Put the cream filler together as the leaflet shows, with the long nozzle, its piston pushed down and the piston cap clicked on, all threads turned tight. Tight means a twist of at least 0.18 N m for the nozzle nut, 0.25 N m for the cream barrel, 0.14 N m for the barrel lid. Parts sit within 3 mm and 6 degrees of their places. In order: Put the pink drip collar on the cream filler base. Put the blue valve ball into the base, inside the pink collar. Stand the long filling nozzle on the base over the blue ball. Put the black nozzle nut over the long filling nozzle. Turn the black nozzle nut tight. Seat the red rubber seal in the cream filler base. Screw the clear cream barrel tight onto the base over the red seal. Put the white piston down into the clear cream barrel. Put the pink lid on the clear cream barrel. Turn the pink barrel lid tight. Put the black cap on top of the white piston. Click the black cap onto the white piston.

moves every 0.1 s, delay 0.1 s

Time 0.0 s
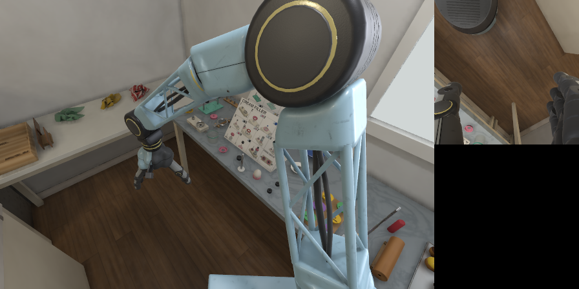C543 R450652366499600500400499503152t500408676i530590678m500590678r470590678e528518310

hold
B500500503
B500500511
B500500522
R499500499 B500500533
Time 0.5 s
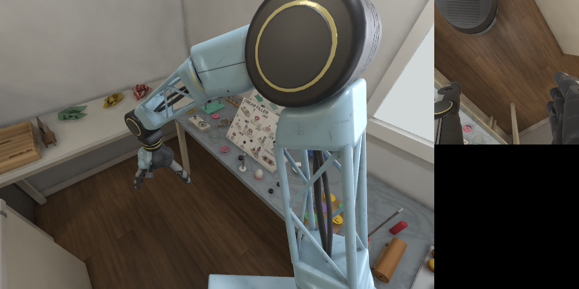C543 R449652366499600500400499503152t500408676i530590678m500590678r470590678e528518310

B500500543
R499500499 B500500552
B500500560
B500500566
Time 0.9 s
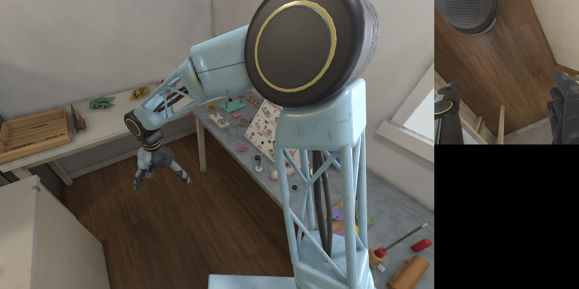C543 R449652366499600500400499503152t500408676i530590678m500590678r470590678e529518310

B500500571
R500499499 B500500575
B500500577
B500500576
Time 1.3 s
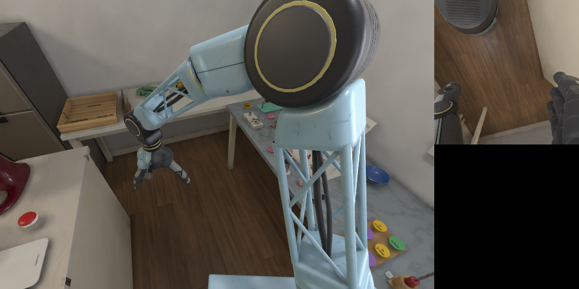C543 R449652366499600500400499503152t500408676i530590678m500590678r470590678e529518310

B500500574
B500500571
B500500566
B500500560
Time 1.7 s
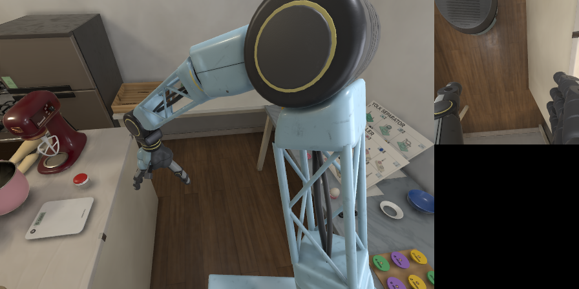C543 R449652366499600500400499503152t500408676i530590678m500590678r470590678e528518310

B500500552
R501500501 B500500543
B500500532
B500500522
